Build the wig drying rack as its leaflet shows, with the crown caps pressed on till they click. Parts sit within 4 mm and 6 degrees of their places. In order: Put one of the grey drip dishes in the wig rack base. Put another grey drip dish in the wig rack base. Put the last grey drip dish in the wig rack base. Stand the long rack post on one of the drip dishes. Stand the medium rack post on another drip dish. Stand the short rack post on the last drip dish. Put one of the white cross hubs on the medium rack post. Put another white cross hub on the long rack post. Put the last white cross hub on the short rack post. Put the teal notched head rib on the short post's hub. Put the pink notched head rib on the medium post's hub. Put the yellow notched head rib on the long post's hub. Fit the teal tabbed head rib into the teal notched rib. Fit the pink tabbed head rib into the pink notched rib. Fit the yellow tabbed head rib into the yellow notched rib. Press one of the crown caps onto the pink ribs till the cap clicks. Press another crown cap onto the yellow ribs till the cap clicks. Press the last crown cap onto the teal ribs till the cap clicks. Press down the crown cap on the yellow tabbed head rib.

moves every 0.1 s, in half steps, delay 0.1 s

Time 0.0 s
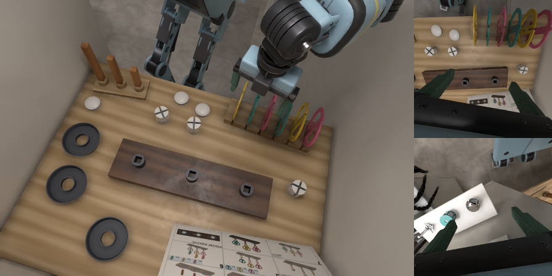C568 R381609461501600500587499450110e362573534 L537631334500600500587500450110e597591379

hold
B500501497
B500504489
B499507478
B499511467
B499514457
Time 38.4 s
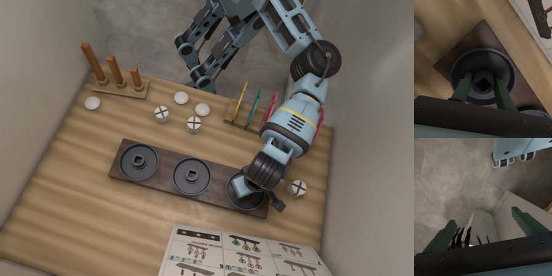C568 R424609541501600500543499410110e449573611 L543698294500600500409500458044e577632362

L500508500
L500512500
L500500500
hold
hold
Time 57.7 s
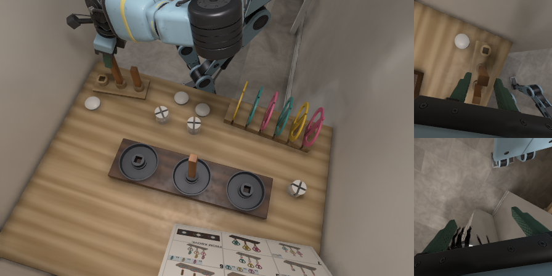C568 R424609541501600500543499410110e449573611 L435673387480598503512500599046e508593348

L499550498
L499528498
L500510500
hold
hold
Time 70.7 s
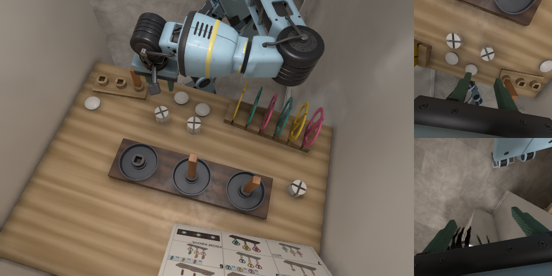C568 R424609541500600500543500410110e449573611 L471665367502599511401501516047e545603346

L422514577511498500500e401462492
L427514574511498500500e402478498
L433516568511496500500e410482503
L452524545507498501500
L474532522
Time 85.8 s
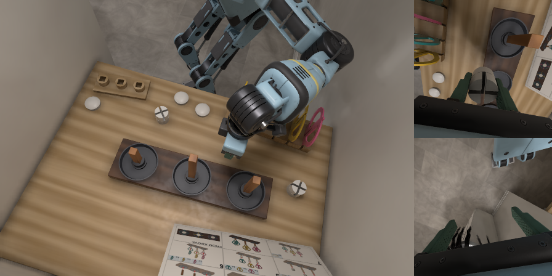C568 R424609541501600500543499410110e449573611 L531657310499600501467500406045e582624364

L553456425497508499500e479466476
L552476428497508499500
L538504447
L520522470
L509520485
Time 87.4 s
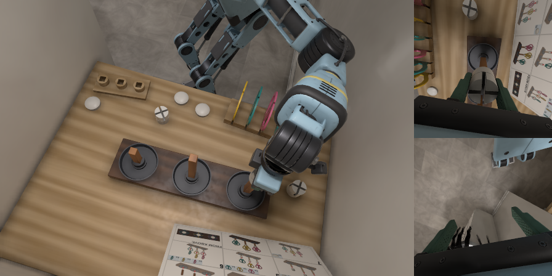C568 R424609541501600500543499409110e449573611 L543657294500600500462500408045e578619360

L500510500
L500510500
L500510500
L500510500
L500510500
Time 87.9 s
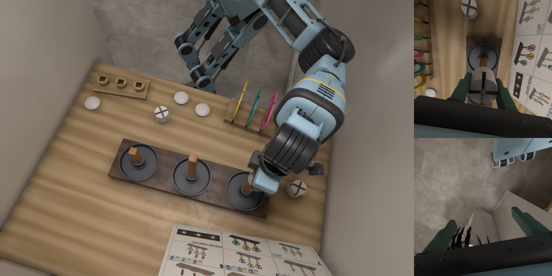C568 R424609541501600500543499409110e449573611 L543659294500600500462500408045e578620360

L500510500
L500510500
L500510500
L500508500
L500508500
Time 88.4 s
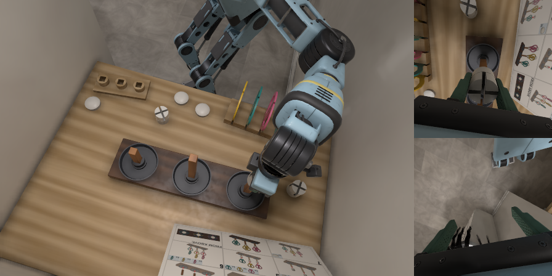C568 R424609541501600500543499410110e449573611 L543662294500600500462500408045e578620361

L498510501
L498510501
L500508500
L500506500
L500508500
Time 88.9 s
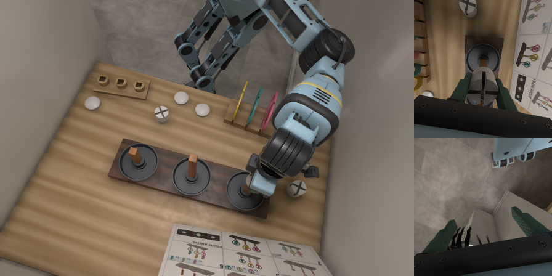C568 R424609541501600500543499410110e449573611 L543664294500600500461500408045e578621361

L500512500
L500500500
L502500499
hold
hold
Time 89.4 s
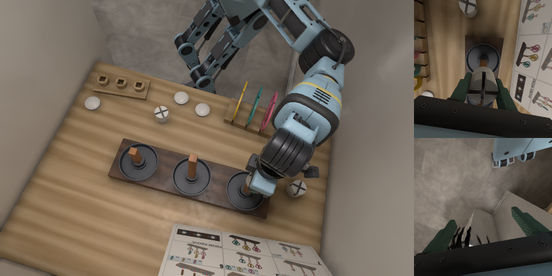C568 R424609541501600500543499410110e449573611 L543664294500600500461500408045e578621361

hold
hold
L500502500500500500517
hold
hold
hold
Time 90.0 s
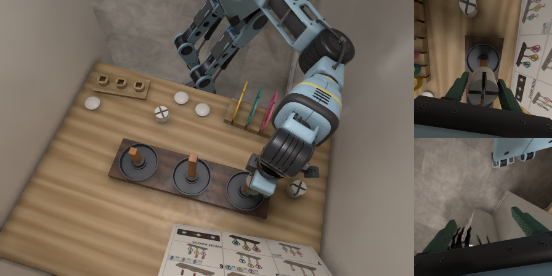C568 R424609541501600500543499409110e449573611 L543664294500600500461500408062e579621361

hold
hold
L500474500500500500506
L504450500500498500500
L518448501500486500500
L538466503500472500500
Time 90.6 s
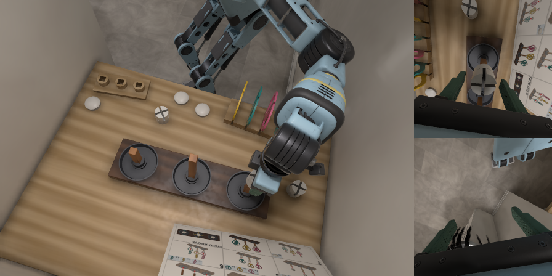C568 R424609541501600500543499409110e449573611 L544656294500600500466500406068e578620360

L563508506500454500500
L581548507502440499500
L588572508502436499500
L585574505500436500500e532522534
L581576507500438500500
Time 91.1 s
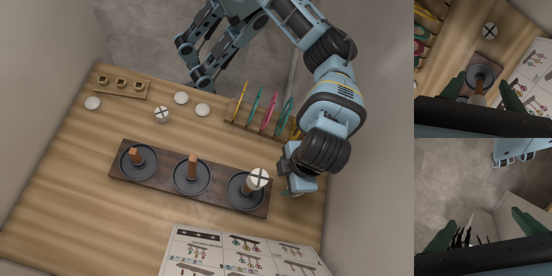C568 R424609541500600500543499410110e449573611 L565667296500600500517500402068e586626368

L581578507500440500500
L577576506500442500500
L570572505499448498500
L545562505499466498500
L523550503500482500500
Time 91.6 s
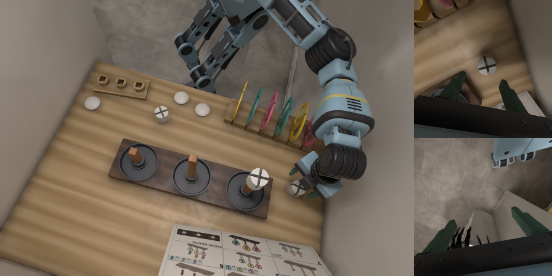C568 R424609541501600500543499410110e449573611 L584688297500600500562500422068e589633374

L509528501
hold
hold
hold
hold
L498512501
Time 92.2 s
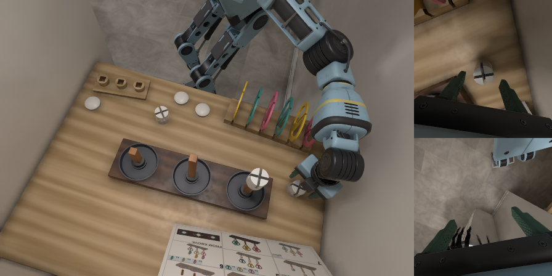C568 R424609541501600500543499410110e449573611 L585691297500600500563500423068e589634374

L497524499
L499528498
L499522498
L500514500
hold
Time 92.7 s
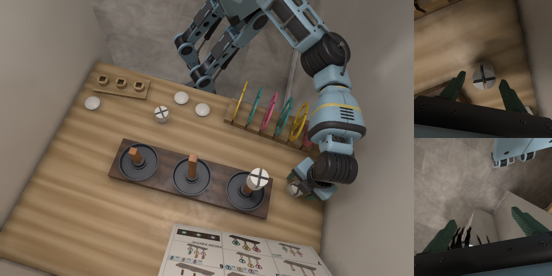C568 R424609541501600500543499409110e449573611 L584696297500600500563500423068e588636374

hold
hold
L500516500
L500534500
L500540500
L500534500
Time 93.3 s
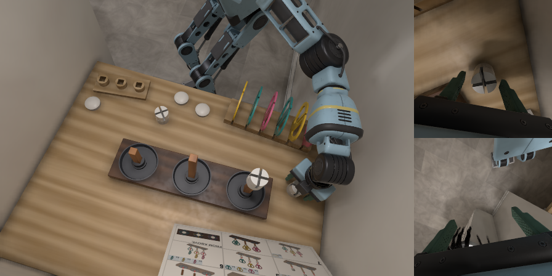C568 R424609541501600500543499409110e449573611 L584701297500600500563500423068e586638373

L500520500
hold
hold
hold
L500500500500500500460
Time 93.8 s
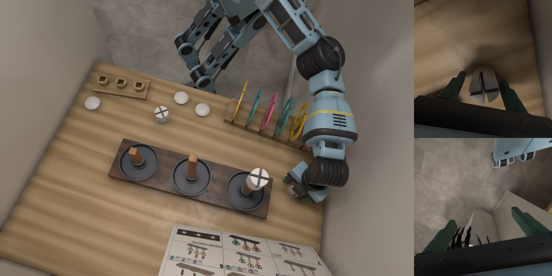C568 R424609541501600500543499409110e449573611 L584705297500600500563500423068e586639373

L500500500500500500460
L500500500500500500460
L500500500500500500460
L500500500500500500490
L500500500500500500490
L500500500500500500490
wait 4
L499476503
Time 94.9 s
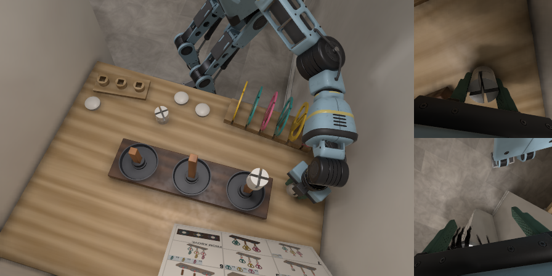C568 R424609541501600500543499409110e449573611 L584704297500600500563500423045e586639373

L492452508
L471440523500496500500
L449436539
L434432545500496500500
L427432548502494499500e519490520
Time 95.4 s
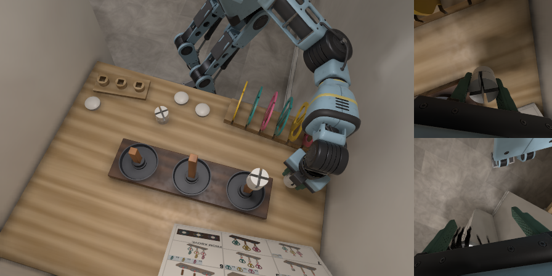C568 R424609541501600500543500409110e449573611 L573687306500600499566499425045e592637379

L423434548503494501500
L423436544501494502500e508478499
L420436536501494502500e505468491
L414436532503494501500e500452478
L410438523503494501500e488456466
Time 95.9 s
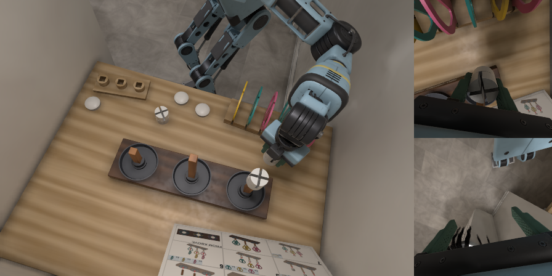C568 R424609541500600500543500409110e449573611 L553671315500600499570499428045e594630379

L409438515503492501500e478458457
L408436502501492502500e464456446
L408438493501494502500e453462442
L409440485500494500500
L409440476500494500500
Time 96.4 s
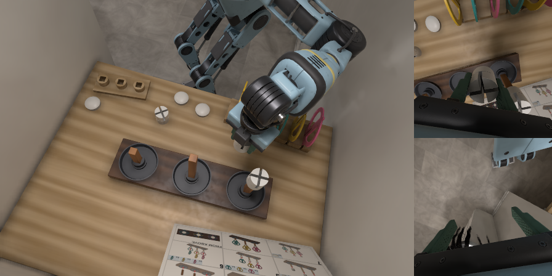C568 R424609541500600500543499409110e449573611 L529654315500600500574500433045e584619365

L412444468500494500500
L413446463500494500500
L414458461500494500500
L419470458498494501500
L445496469498496501500
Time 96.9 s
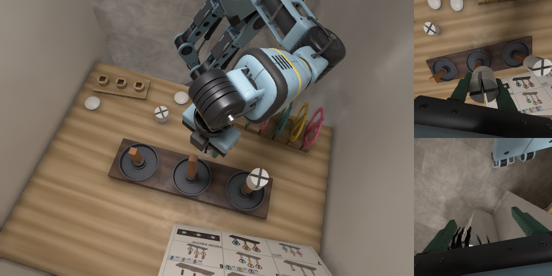C568 R424610541501600500543499409110e449573611 L505642305500600500578500438045e562610351

L471518482
L491518493
hold
hold
L500500500
hold
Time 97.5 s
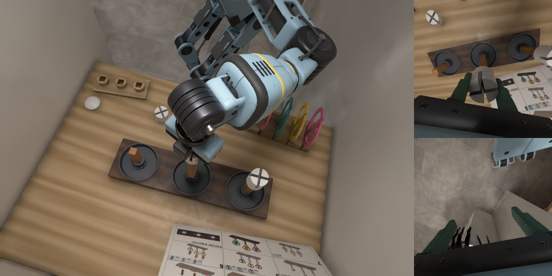C568 R424609541501600500543499409110e449573611 L501644303500600500578500438045e559609349

L502504499
L502506499
L502508499500502500500
L500510500
L500510500
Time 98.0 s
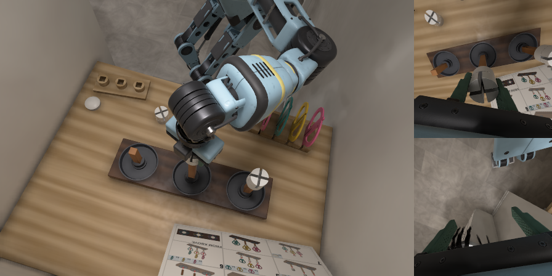C568 R424609541501600500543499409110e449573611 L502646303500600500578500437045e560610350

L500510500
L500510500
L500510500
L500510500
L500510500
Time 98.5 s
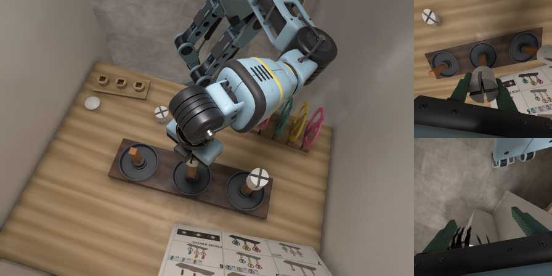C568 R424609541501600500543499410110e449573611 L502649303500600500578500437045e560610350

L500510500
L500510500
L500510500
L498510501
L498510501
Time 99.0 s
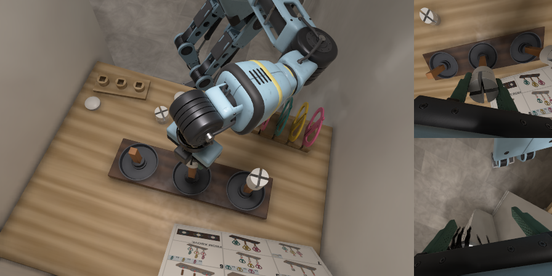C568 R424609541501600500543499410110e449573611 L501652303500600500578500437045e561610350

L500510500
L500510500
L500508500
L500506500
L500508500
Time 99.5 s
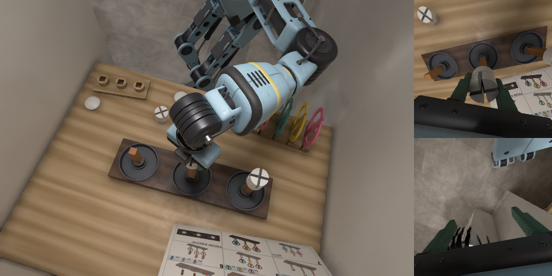C568 R424609541501600500543499409110e449573611 L501654303500600500578500437045e561611350

L502512499
L500500500
L502500499
hold
hold
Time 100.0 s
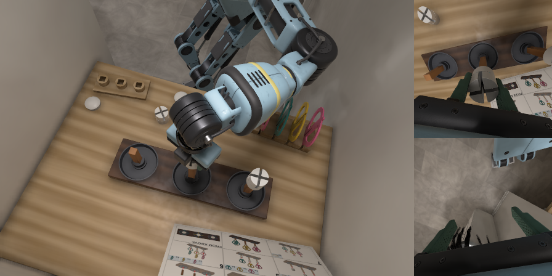C568 R424610541501600500543499410110e449573611 L501654303500600500578500437045e561611350

hold
hold
L500500500500500500517
hold
hold
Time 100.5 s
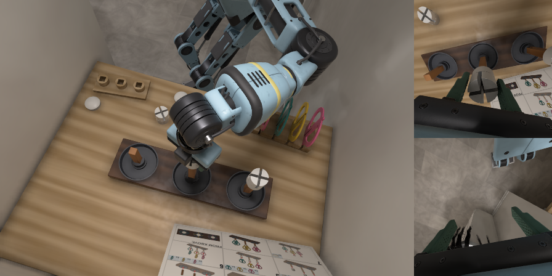C568 R424609541501600500543499409110e449573611 L501654303500600500578500437062e561611350

hold
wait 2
L500478500500500500506
L501454502
L496434510
L487428525
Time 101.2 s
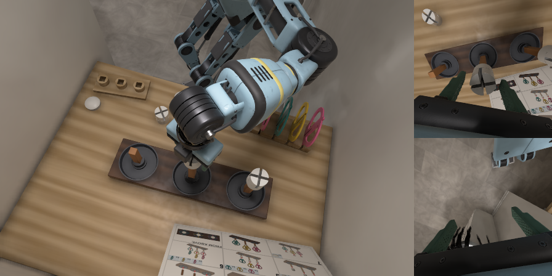C568 R424609541501600500543499409110e449573611 L501643305500600500578500437068e560610350

L473446553
L461478577
L456512586502502499500
L459540583
L464562574
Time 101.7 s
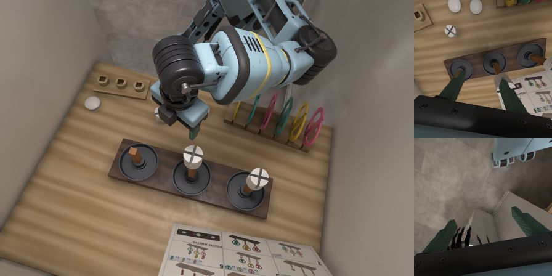C568 R424609541501600500543499409110e449573611 L491642323500600499577500436068e560610350

L467576566
L468582563
L469580561500502500500
L469582561
L469584561
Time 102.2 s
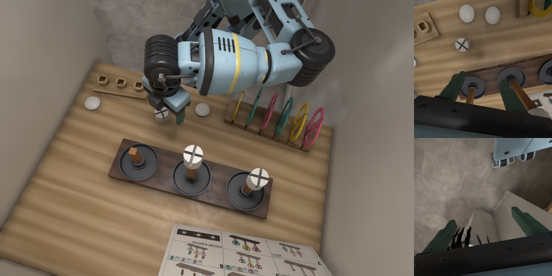C568 R424609541501600500543499409110e449573611 L483663340501600499577499436068e559611349

L470582558
L472580556501502502500
L473578555
L475572550
L483560531
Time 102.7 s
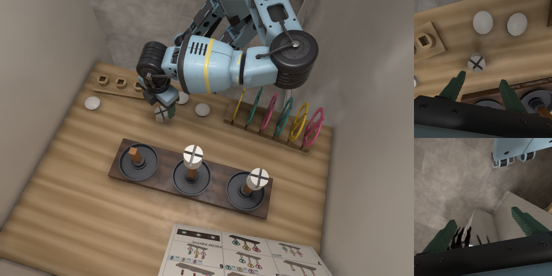C568 R424609541501600500543499409110e449573611 L475686356500600500576500435068e549610346

L493546514
L500526504
hold
L500500500
hold
L500502500
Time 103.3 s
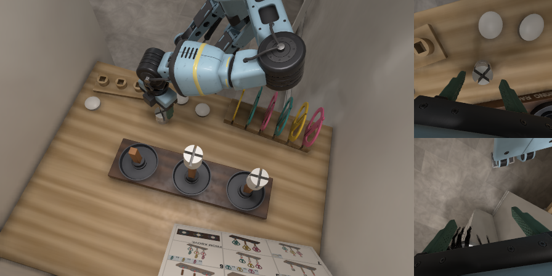C568 R424609541501600500543499409110e449573611 L474691357500600500576500435068e546610346

L498512501
L497522499
L497526499
L497524499e483494496
hold
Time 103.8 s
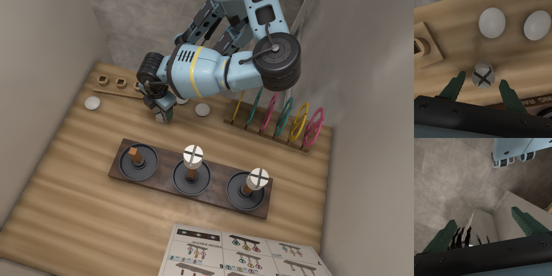C568 R424610541501600500543499410110e449573611 L474696357500600500576500435068e543610345

L500502500
hold
L500502500
L500504500
L500516500
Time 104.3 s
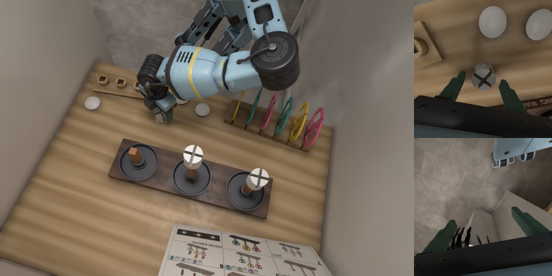C568 R424609541501600500543499409110e449573611 L474697357500600500576500435068e543610345

L500532500e479494496
L499538498
L497532499
L500520500
hold
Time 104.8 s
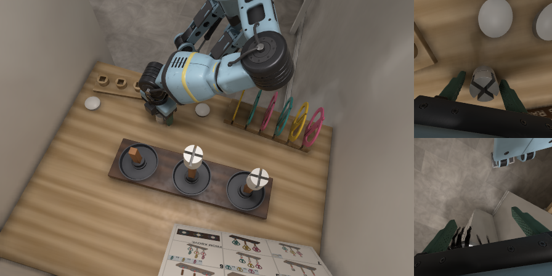C568 R424609541501600500543499410110e449573611 L474705357500600500576500435068e538609344

L500500500
hold
L500500500500500500460
L500500500500500500460
L500500500500500500460
L500500500500500500460
